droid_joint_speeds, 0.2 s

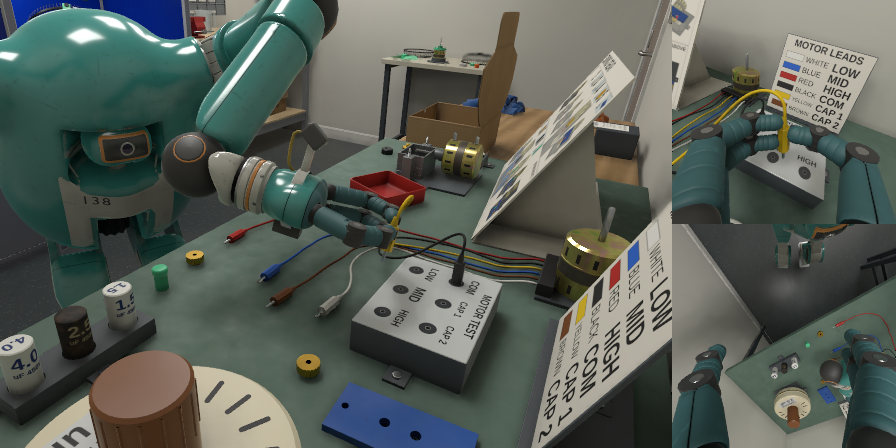R joints 160 63 -71 95 136 -115 -8, 355 -110 333, 0 0 -100, 0 100 0, 126, tips 0 -75 146, 12 74 147, -12 74 147. L joints 142 36 -123 88 -127 97 48, 695 191 111, 68 70 -21, 73 -66 17, 4, tips 0 11 128, 12 -9 129, -12 -11 130. Torso joints 345. Base. Camera 1033 -115 338, -75 50 -44, 53 84 5

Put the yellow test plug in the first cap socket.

[-0.01, 0.00, 0.00, 0.01, 0.00, 0.01, 0.00, 0.00, 0.000, 0.000, 0.000, 0.000, 0.000, 0.000, 0.000, 0.000, 0.000, -0.17, -0.04, -0.31, -0.14, -0.56, -0.16, -0.38, 1.00, 0.000, 0.000, 0.000, 0.000, 0.000, 0.000, 0.000, 0.000, 0.000, 0.005, 0.000, 0.000, 0.00]
